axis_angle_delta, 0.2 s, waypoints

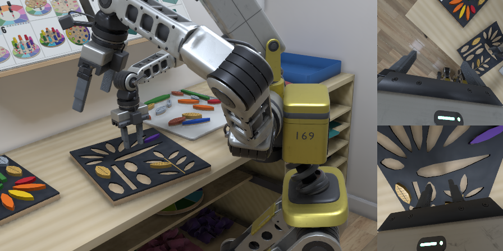R 466 -102 76, 1 0 -100, -62 -78 -1, 40. L 365 319 386, 40 -2 -91, -5 -100 0, 110. Base. Camera -46 1120 668, 24 -89 -38, -97 -23 -7

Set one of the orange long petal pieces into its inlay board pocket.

right position: -2.5 -4.8 0.0; rotation: -0.47 0.88 0.06 0.4
left position: 0.0 0.0 0.0
